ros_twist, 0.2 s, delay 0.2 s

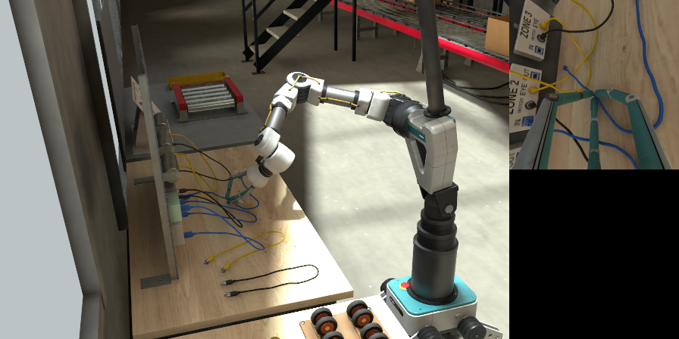R 744 -204 29, 58 -46 -67, -53 42 -74, 5, tips 0 -8 200, 7 4 200, -10 6 200. Base. Camera 1006 1560 986, -18 -88 -43, -97 23 -7

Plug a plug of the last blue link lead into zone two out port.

twist: {linear: {x: -0.019, y: 0.012, z: 0.050}, angular: {x: 0.01, y: 0.00, z: 0.06}}
gripper: {position: 0.000}
thumb: {thumb_x: 0.000, thumb_y: 0.019, thumb_z: 0.001}
index: {index_x: -0.007, index_y: -0.003, index_z: 0.000}
middle: {middle_x: 0.014, middle_y: -0.010, middle_z: 0.002}
cmd_vel: {linear: {x: 0.000, y: 0.000}, angular: {z: 0.00}}
